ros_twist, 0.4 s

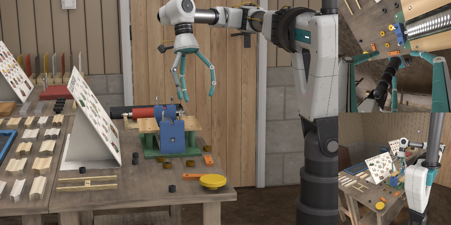R 323 -299 203, -6 33 -94, -76 -63 -17, 104, tips 0 -58 199, 50 29 199, -50 29 199. Base. Camera 632 1458 588, -13 -96 -24, -99 14 -2

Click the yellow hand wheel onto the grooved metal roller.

twist: {linear: {x: 0.039, y: 0.222, z: -0.013}, angular: {x: 0.37, y: -0.23, z: 0.63}}
gripper: {position: 0.103}
thumb: {thumb_x: 0.000, thumb_y: 0.000, thumb_z: 0.000}
index: {index_x: 0.000, index_y: 0.000, index_z: 0.000}
middle: {middle_x: 0.000, middle_y: 0.000, middle_z: 0.000}
cmd_vel: {linear: {x: 0.000, y: 0.000}, angular: {z: 0.000}}
